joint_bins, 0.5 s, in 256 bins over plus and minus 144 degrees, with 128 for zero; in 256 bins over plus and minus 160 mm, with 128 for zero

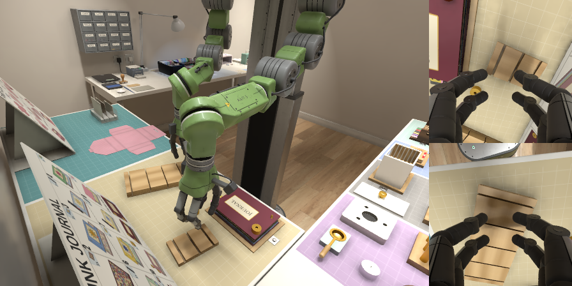R joints -26 -19 75 36 37 -112 -15, 454 -15 73, 0 0 -100, 22 98 0, 34, tips 18 -25 147, 18 25 147, -18 25 146, -18 -25 147. L joints 0 24 36 30 36 -110 -140, 618 197 78, 0 -1 -100, 100 8 0, 37, tips 18 26 147, 18 -26 147, -18 -26 147, -18 26 147. Torso joints 788. Base. Camera 934 473 518, -69 -53 -49, -63 78 5

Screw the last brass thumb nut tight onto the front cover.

127 129 128 127 128 128 129 69 128 128 128 128 128 128 128 128 128 128 128 128 129 128 128 128 128 128 127 74 128 128 128 128 128 128 128 128 128 128 128 128 128 125 47 128
